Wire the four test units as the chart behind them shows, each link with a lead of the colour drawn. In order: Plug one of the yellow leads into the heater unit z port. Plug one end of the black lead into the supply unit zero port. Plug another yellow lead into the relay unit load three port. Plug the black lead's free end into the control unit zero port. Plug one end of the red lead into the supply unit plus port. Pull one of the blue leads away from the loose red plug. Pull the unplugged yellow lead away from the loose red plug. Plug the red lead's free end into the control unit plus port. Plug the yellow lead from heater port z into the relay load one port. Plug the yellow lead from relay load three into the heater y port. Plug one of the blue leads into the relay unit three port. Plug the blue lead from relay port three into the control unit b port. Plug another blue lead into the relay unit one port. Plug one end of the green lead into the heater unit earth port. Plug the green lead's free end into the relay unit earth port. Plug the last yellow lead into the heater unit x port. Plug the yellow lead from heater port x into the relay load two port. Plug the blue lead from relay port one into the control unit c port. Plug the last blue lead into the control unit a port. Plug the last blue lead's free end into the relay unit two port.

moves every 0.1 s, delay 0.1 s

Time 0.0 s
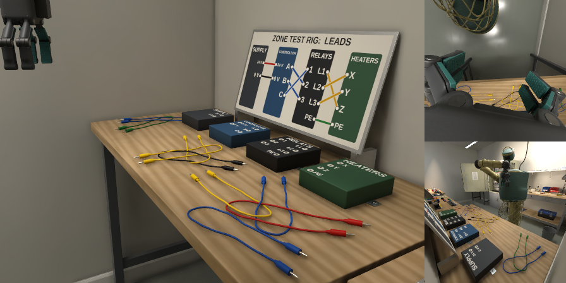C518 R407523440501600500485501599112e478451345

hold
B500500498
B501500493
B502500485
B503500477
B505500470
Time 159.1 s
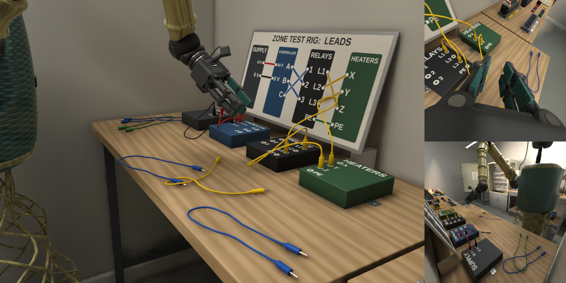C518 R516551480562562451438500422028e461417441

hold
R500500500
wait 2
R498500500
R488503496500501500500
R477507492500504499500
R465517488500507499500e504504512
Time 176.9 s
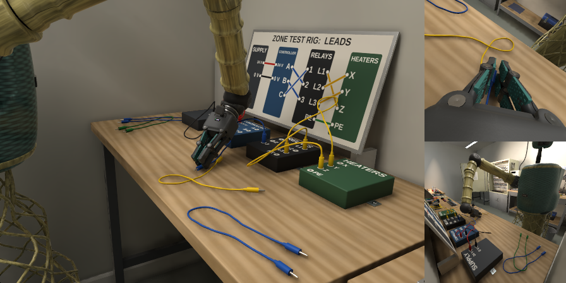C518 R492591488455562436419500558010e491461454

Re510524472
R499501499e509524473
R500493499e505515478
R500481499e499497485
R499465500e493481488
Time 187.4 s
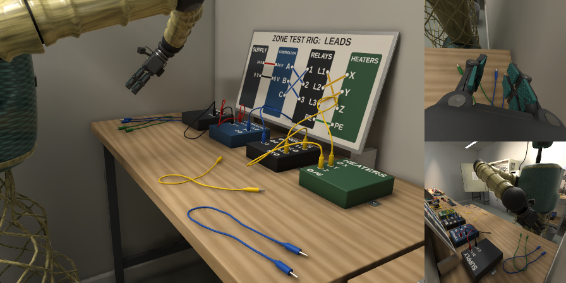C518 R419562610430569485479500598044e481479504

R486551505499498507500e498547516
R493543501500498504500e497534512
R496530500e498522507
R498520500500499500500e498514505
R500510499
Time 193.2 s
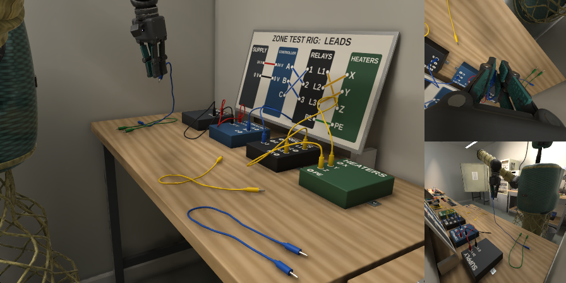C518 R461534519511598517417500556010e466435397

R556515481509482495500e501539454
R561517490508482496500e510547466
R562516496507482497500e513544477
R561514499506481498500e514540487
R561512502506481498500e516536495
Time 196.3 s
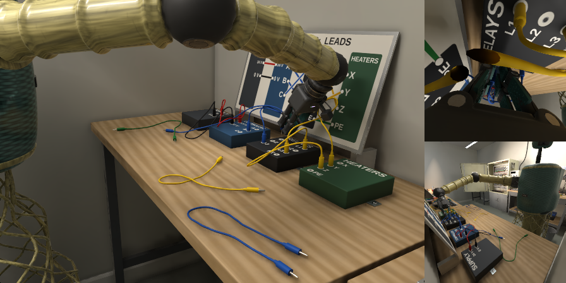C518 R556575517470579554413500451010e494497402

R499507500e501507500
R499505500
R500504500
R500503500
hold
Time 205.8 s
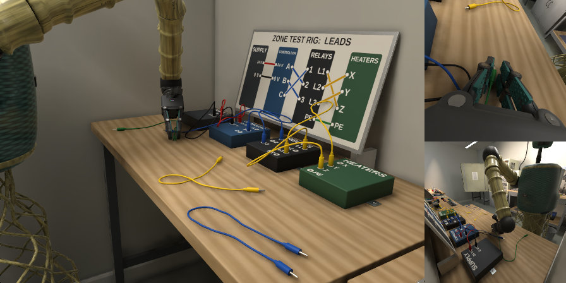C518 R466591556512561422401500485011e464464521

R501502499500500499500
hold
hold
hold
hold
R501489499e502494494
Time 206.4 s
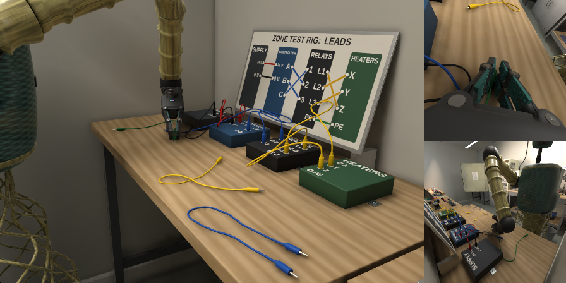C518 R466591556512561422401500484010e464464521

R501475499501500500500
R500457499503500500500
R499445499503499501500e494458477
R498438499503499501500e494457472
R498437498503500501500e492457470
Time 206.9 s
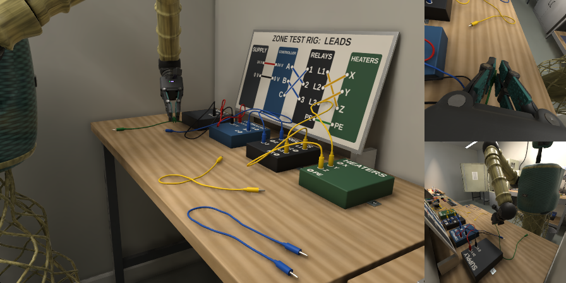C518 R466571555513565425401500483010e463451514

R496437496503499501500e490458469
R493438492503498501500e488459467
R489446480502497501500e488460463
R487457467501497500500e491463458
R494473452501496500500e498470452
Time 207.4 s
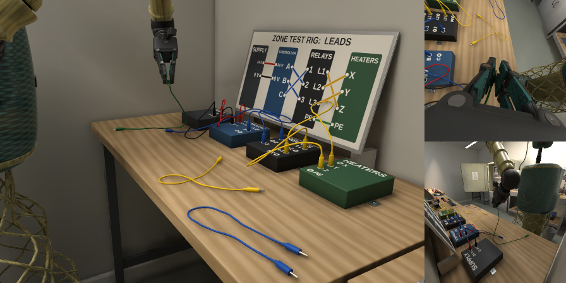C518 R463540549516569430402501479010e457428496

R503488441501496501500e503478447
R509497436500496501500e506484444
R511500436500496501500e507488443
R511500436501496501500e506490439
R512500437503496501500e505493433
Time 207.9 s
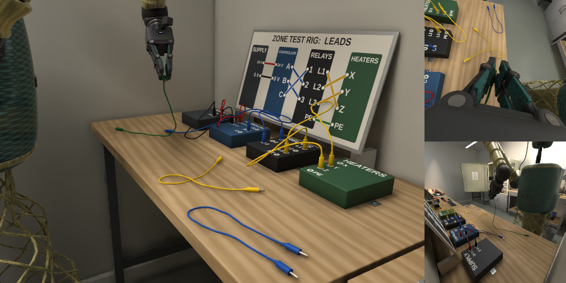C518 R465534517521571433404500471010e458416467

R520501440506496502500e506499425
R530503444508496503500e507507417
R537505448510496504500e507515414
R541506451510496504500e504521415
R542506452510496504500e501526417
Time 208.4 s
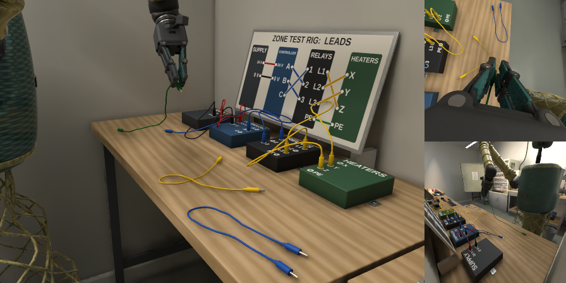C518 R479535487521581445407500464010e460417425

R543507453510496504500e497531419
R545507455510496504500e494536423
R547509459512496505500e493542428
R551512471518497508500e496549434
R555515483523498510500e501556444
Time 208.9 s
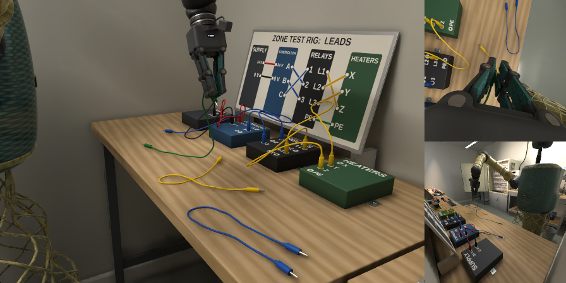C518 R503539464516593466410500457010e458435382

R558516488525498512500e504557455
R559515489526498512500e505554466
R558512491527498512500e507548477
R557509493527499512500e511541489
R558504495527499513500e517534501
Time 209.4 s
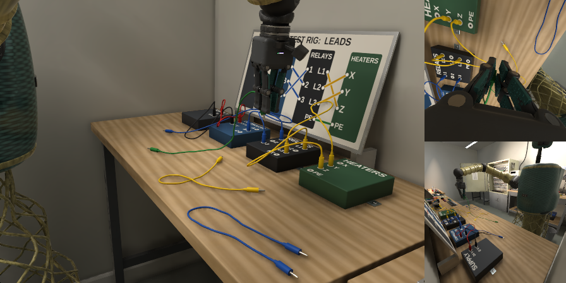C518 R534546458493599512411500454010e461463361

R558504496526499513500e522523514
R552516496524499512500e524513524
R543530496521499509500e526510530
R527538495513499506500e521510525
R512539495506500503500e513513513
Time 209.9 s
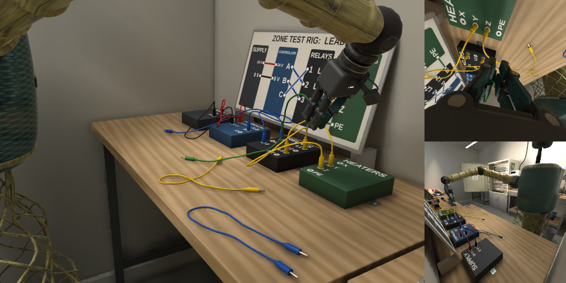C518 R560555454472582551412500452010e472474369

R503531497503500501500
R500521498
R500516499
R500516501
R500514501
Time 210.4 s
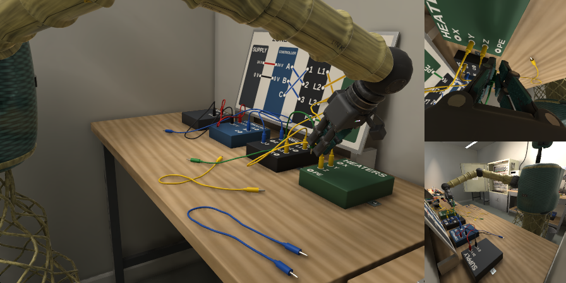C518 R562569453470579554413500451010e477480373

R500510500
R499505500
R499502501
hold
hold
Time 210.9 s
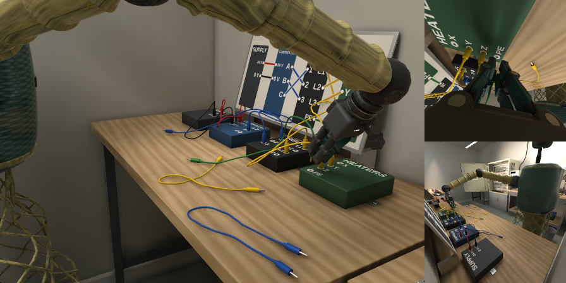C518 R562573453470579554413500451010e478482374

hold
R500504500
R501509500499500499500
R501511501
R500509501
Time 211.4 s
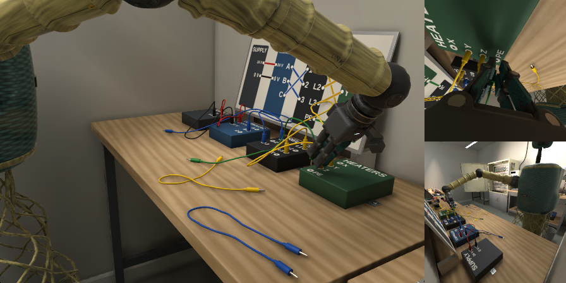C518 R562576453471580553413500451010e479482375

R499506501
R499504501
R499504501
R500503500
hold
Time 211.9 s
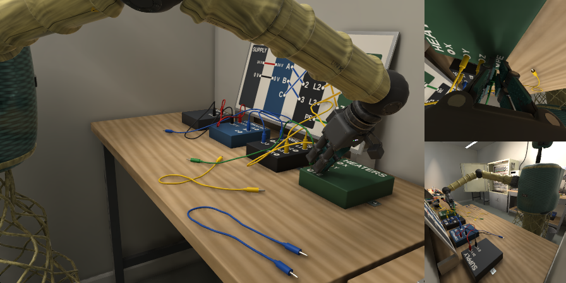C518 R562579453471579553413500451010e479484376

hold
hold
hold
hold
hold
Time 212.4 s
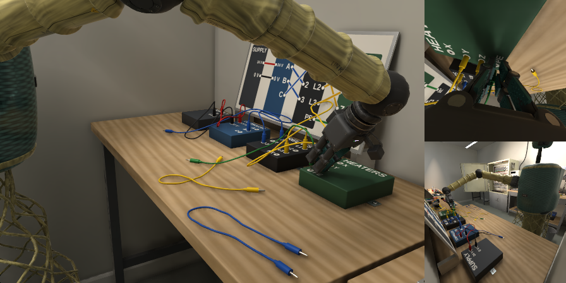C518 R562579453470579553413500451010e479484376

hold
hold
hold
hold
R499499501500500500500
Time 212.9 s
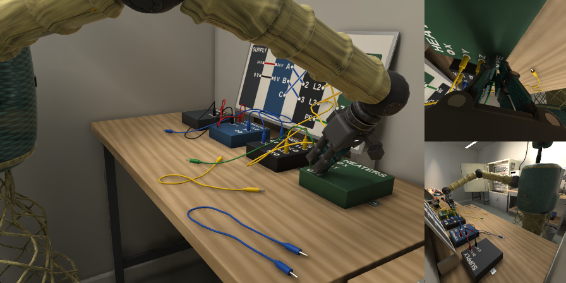C518 R562579453470579553413500451010e479484376

R499496501
hold
R498497502
R498499502
R499500501
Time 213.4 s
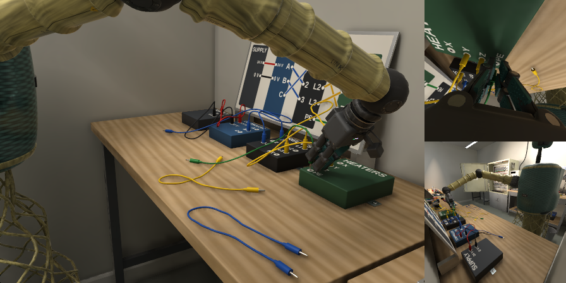C518 R562578453470579553413500451010e479483375

R500502500
R500503500
R499504501
R499504501
hold
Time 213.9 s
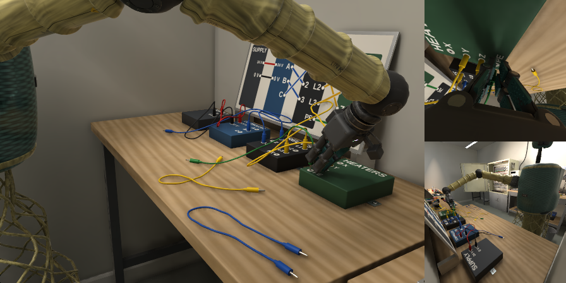C518 R562579453470579554413501451010e479484376

hold
R499500501
R499497500500500500500
R499496499
R499496499499500500500
R499498500
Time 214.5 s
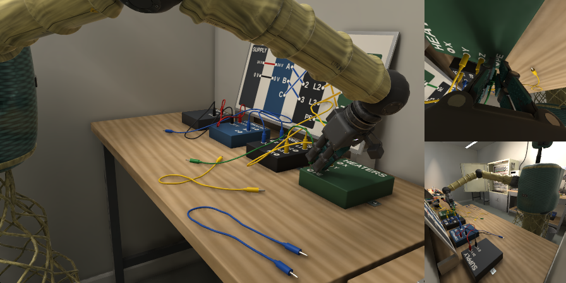C518 R562578452470579554413500451010e479484375

R499500501
R500502500
R500503500
R499504501
R499503501
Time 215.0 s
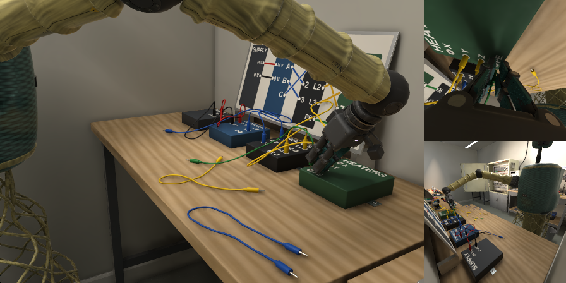C518 R562579452470579553413500451010e479484375

hold
hold
R499501500495500497500
R499501500490500494500
R499501501486500492500
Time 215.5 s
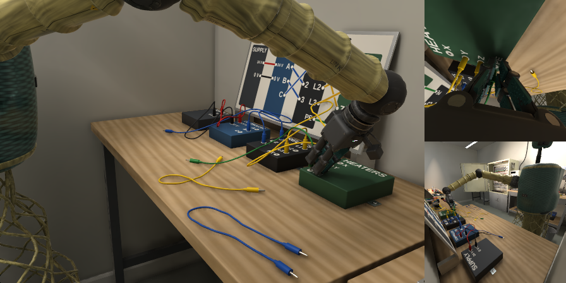C518 R562580452473582550413501451010e479483376

R499501501483500491500
R499501500482500491500
R499500499482500491500
R499500499483500491500e500472520
R499502500485500493500
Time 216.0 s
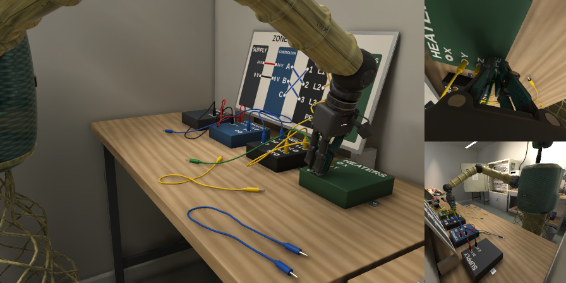C518 R562579453487596524413501451010e478469382

R500506499491500496500
R500510498
R500513497
R500514497
R500514498
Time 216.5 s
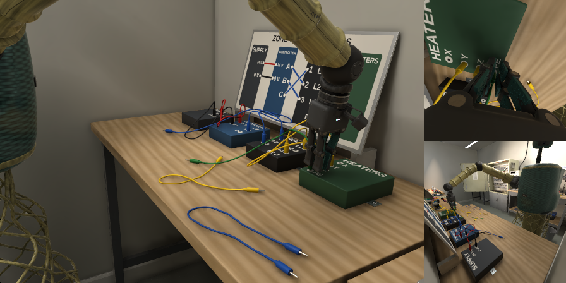C518 R562580453493598516413501451010e478463386

hold
R499506499
R499503499
R499502499
hold
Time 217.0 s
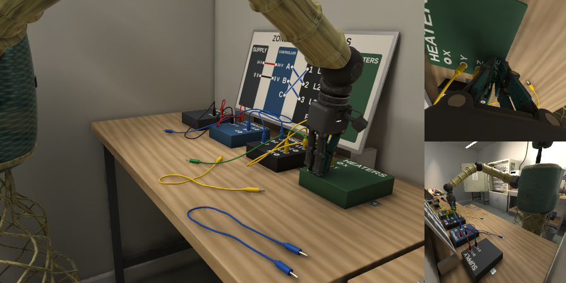C518 R562580453492599515413501451010e478463387

hold
R500501499499499500510
R500500499499499500508
hold
R500496500499500500509
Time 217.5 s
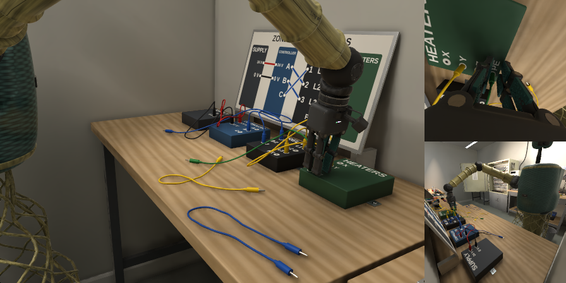C518 R562580452492599515413501451018e478463387

R501486497
R503475493
R500461492499503499500
R494451495497508499500e482473492
R484454505495516499500
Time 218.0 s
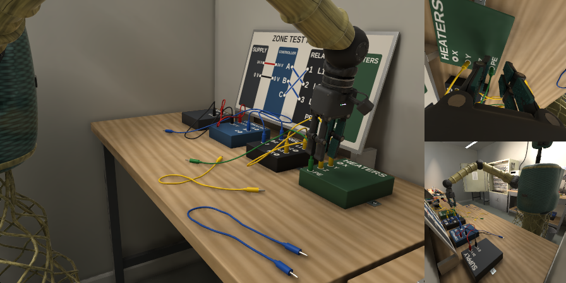C518 R562568449494599513411501454028e475458385

R475465515494523499500
R474479517494527499500
R477489515495529499500
R479496513495529500500
R480498513496529501500e493473528
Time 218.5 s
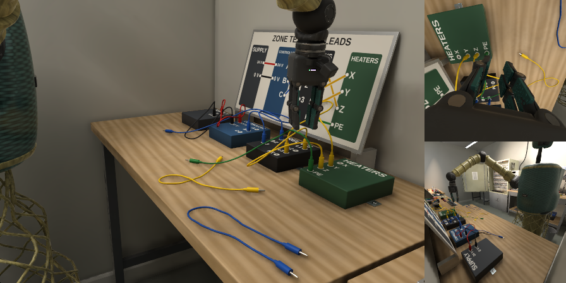C518 R551554456501600505400501498028e466438391

R481497513496529502500e493476528
R480497513496529502500e493477531
R480497513496529502500
R480497513496529502500
R480498513496528503500
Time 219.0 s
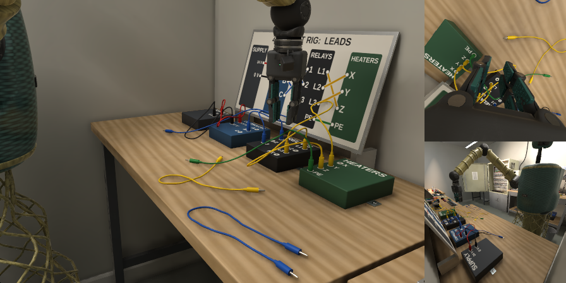C518 R540553463499600498414500551028e461424407

R480498513496528504500
R479497513496528505500
R478497513496528506500
R478497514496528507500e497493523
R479497514497528508500e498495519
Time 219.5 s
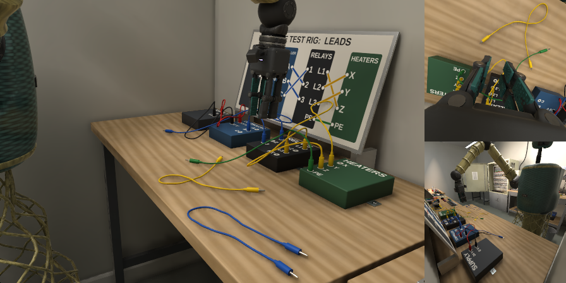C518 R529552470489599494451500587028e458415426

R479498513498528508500e498495517
R478498514499528508500e498496514
R476497516499526510500e499498509
R473496517500525513500
R469496520501522517500
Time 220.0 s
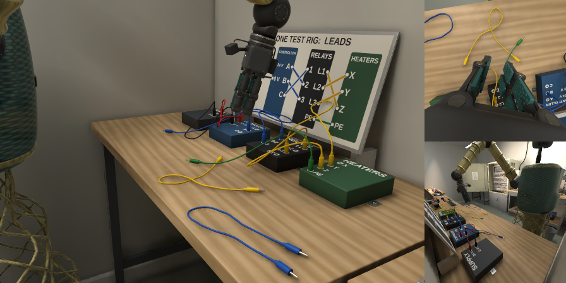C518 R517550478471596501501500600028e456412434

R465495522503518521500
R462496524506514525500
R462502525507511526500
R466520523508509525500
R472539520508508521516
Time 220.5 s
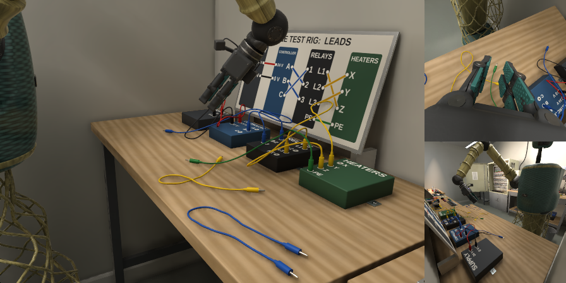C518 R498550490438576520531500595028e462418431

R482554513506507514500
R491560507504506507500e534547497
R495555504502504502500e527541498
R497545502501503501500e520532500
R498530501501503500500
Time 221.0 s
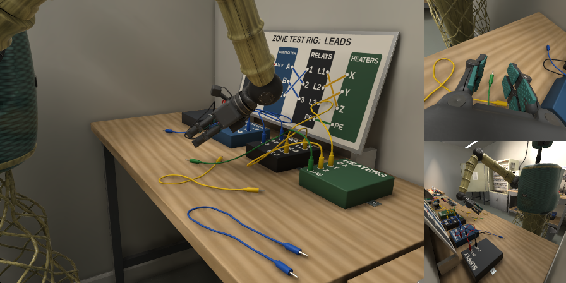C518 R490578495428562532541500591044e480441429

R499518501
R499509501
R499504501
R500501500
R500500500
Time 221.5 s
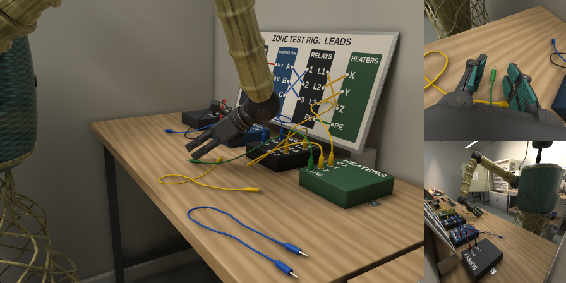C518 R490586496429562534543500590044e485448430

hold
hold
R497506502500498500484
R495511504500495500500
R495512504
R496509503
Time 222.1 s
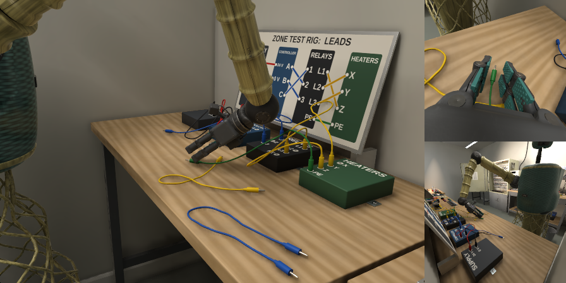C518 R489589497427562531539500592028e486450432

R497506502
R498504501500500500500
hold
R499502501
R499502501500500500491
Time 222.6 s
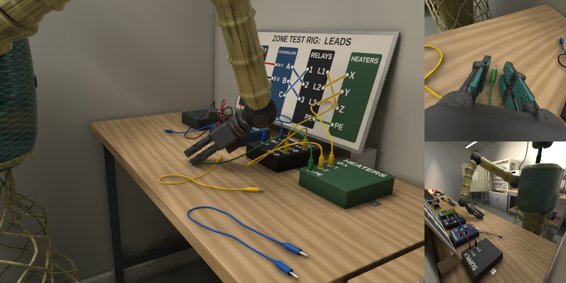C518 R488591497427561531539500592028e487452434

hold
hold
hold
R499502501500500500490
R499502501500500500490
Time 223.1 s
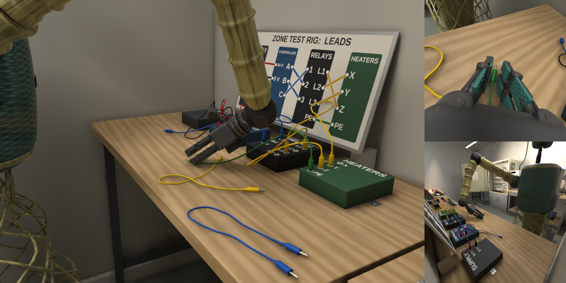C518 R488591497427561530539501592016e487452434

R499502501501500500489
hold
hold
hold
R499490501
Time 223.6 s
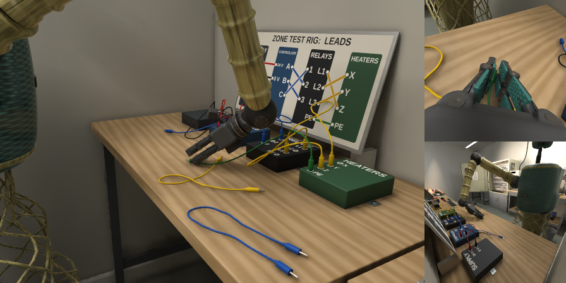C518 R487591497427561530539500592010e487452434

R499476501
R499458501
R499446500
R501441497499498499500
R504441492499495499500
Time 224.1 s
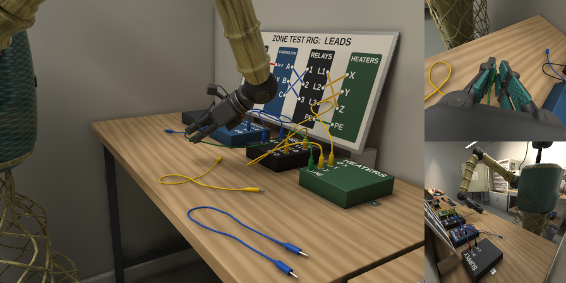C518 R488572497428562531539500592010e480440431

R510447480499488499500
R517456467499481497500
R525469457499477496500e490488495
R529480451499476495500e495495494
R531489447499481493500e494495488
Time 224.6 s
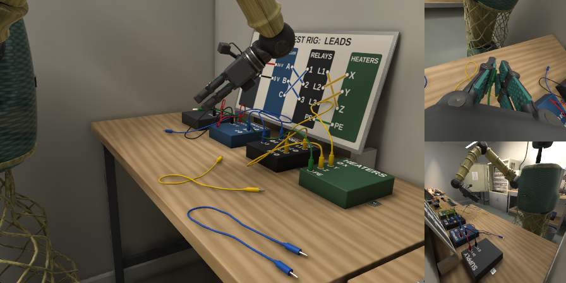C518 R496549482426567509511499599010e468426427

R532493448499490490500e491494481
R539496459499500487500e492495481
R547500473498508484500e495498487
R550504491498512481500
R547506504497515479500
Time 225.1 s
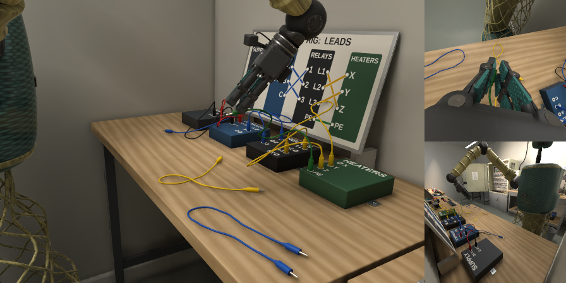C518 R517546461442582504507500600010e465424418

R535505509496516478500
R524503508495517477500
R517501508493518477500
R514501509492518478500
R512501512491518479500
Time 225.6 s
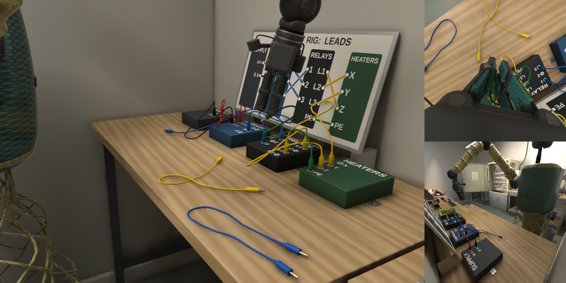C518 R533548464480598507536500593010e458415426

R511500515490518480500e477479561
R510499519488518480500e478484568
R508499522486518481500e479491574
R507499525486517483500e479498582
R507499525485517484500e479507587
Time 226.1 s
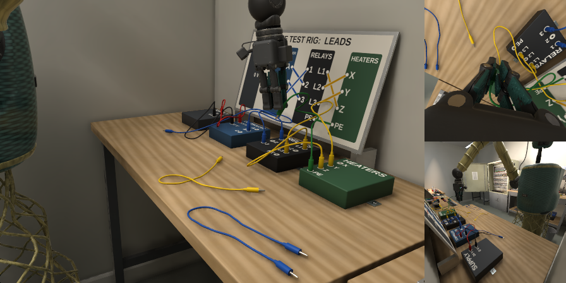C518 R538548473515598487565500576010e447406457

R506500525484517485500e479516589
R505501525483516486500e481525586
R504513526484515488500e488536582
R503528525485514490500e499545572
R501538518489510494500e511540543
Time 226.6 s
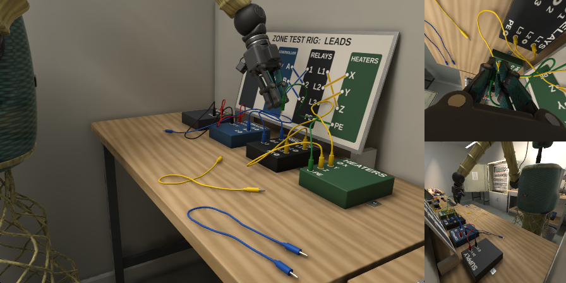C518 R541551487529584454584500554010e438416502

R499540510495504497500e519526512
R498531503e520513495
R498520501e514507495
R499516502e508508501
R499516502e506510504
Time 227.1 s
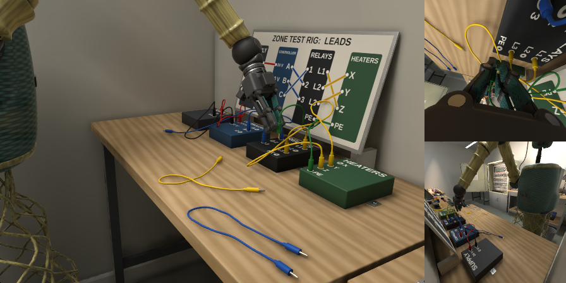C518 R541567491530579447587500549010e446429511

R499515500
R500511499
R500506500
R500503501
hold
